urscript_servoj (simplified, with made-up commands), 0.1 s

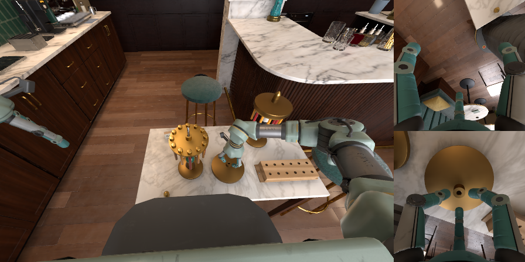R joints 69 37 -102 96 -134 80 -47, 464 -196 85, 0 0 -100, -2 -100 0, 39, tips 0 -27 146, 24 14 146, -24 14 146. L joints 137 78 -114 122 -117 131 -93, 334 400 460, 0 0 -100, 0 -100 0, 142, tips 0 82 147, 71 -41 147, -71 -41 147. Torso joints 467. Base. Camera 103 -3 759, 64 -4 -76, -6 -100 0
right: servoj([1.2048, 0.6502, -1.7800, 1.6789, -2.3363, 1.4046, -0.8181])
right: rq_move(184)
right: set_thumb([0.000, -0.027, 0.146])
right: set_index([0.024, 0.014, 0.146])
right: set_middle([-0.024, 0.014, 0.146])
left: servoj([2.3962, 1.3568, -1.9865, 2.1328, -2.0483, 2.2816, -1.6160])
left: rq_move(0)
left: set_thumb([0.000, 0.082, 0.147])
left: set_index([0.071, -0.041, 0.147])
left: set_middle([-0.071, -0.041, 0.147])
set_torso([0.467])
set_base([0.000, 0.000, 0.0000])

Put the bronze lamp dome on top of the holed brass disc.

right: servoj([1.1496, 0.6227, -1.7815, 1.6081, -2.3489, 1.3525, -0.8217])
right: rq_move(198)
right: set_thumb([0.000, -0.024, 0.146])
right: set_index([0.021, 0.012, 0.146])
right: set_middle([-0.021, 0.012, 0.146])
set_base([0.000, 0.000, -0.0001])
